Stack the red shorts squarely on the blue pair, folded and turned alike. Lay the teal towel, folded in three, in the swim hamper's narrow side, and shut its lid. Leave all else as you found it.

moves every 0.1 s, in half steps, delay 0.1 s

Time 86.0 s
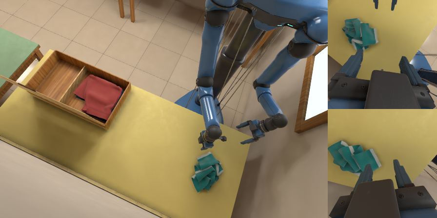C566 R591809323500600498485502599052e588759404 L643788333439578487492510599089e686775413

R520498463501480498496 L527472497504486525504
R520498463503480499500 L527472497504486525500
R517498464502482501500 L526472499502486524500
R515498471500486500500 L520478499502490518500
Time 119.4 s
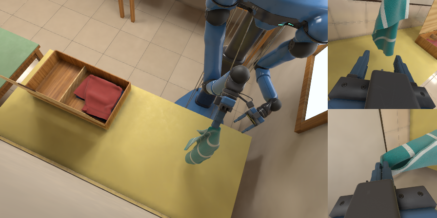C566 R575703317465553423522585548006e593746391 L633769339418531452450500587060e689768445

R499498502
hold
hold
hold
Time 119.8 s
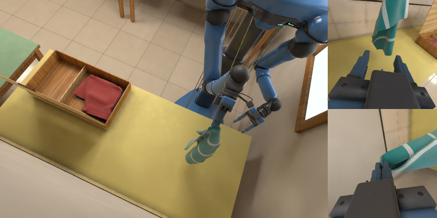C566 R575703317465553423522585548006e593746391 L633769339418531452450500587060e689768445

hold
hold
hold
hold
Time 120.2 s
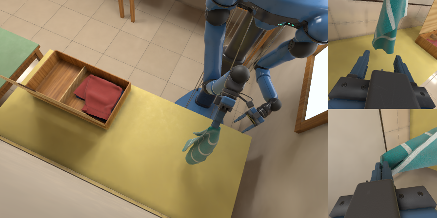C566 R575703317465553423522585548006e593746391 L633769339418531452450500587060e689768445

hold
hold
hold
hold
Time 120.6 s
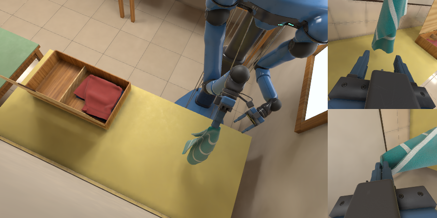C566 R575703317465553422522585548006e593746391 L633769339418531452450500587060e689768445

hold
hold
hold
hold
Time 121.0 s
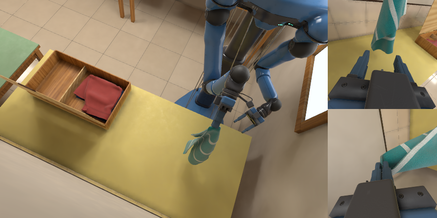C566 R575703317465553423522585548006e593746391 L633769339418531452450500587060e689768445

hold
hold
hold
hold
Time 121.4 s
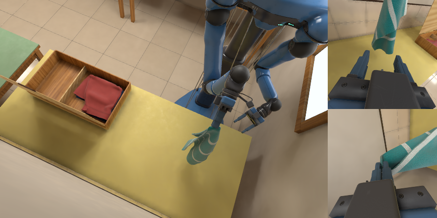C566 R575703317465553423522585548006e593746391 L633769339418531452450500587060e689768445

hold
hold
hold
hold
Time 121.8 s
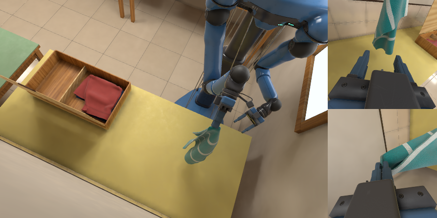C566 R575703317465553423522585548006e593746391 L633769339418531452450500587060e689768445

hold
hold
hold
hold
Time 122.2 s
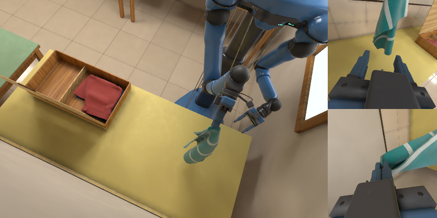C566 R575703317465553423522585548006e593746391 L633769339418531452450500587060e689768445

hold
hold
hold
hold
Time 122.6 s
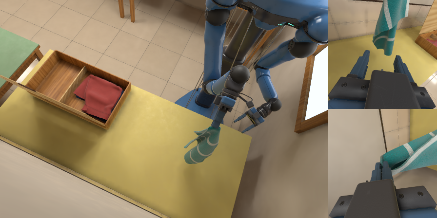C566 R575703317465553423522585548006e593746391 L633769339418531452450500587060e689768445

hold
hold
hold
hold
